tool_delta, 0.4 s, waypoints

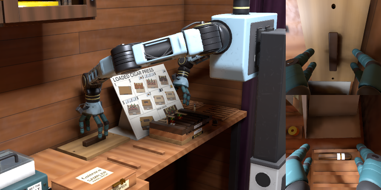R 176 564 2043, -25 89 -38, -80 3 61, 106, tips 19 -61 131, 19 61 131, -19 61 131, -19 -61 131. L -209 560 1554, 0 100 -1, -80 0 60, 85, tips 19 51 131, 19 -51 131, -19 -50 131, -19 51 131. Base. Camera 617, 0 25 97, 100 1 0

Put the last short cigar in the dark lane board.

R501505505500499500501t500499500i500500500m500501500r500500500 L499500500500500501501t500500500i500500500m500500500r500500500 B500500500
